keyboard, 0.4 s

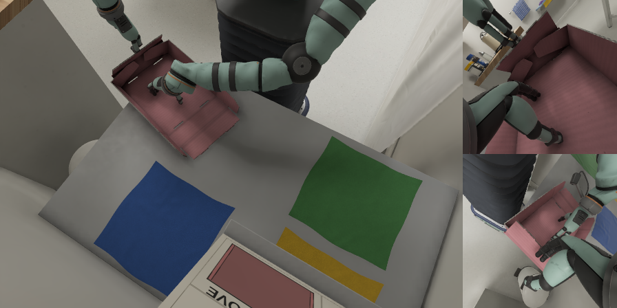R -323 672 632, -37 85 38, 59 53 -61, 40, tips 13 13 104, 18 66 106, 4 66 105. L -221 784 501, -2 100 0, 89 1 -45, 76, tips 15 3 104, 18 -86 105, 3 -85 105. Base. Camera 1598, -3 93 36, 100 3 0

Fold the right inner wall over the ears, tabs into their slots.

R> d10 f7 s10 L> x3
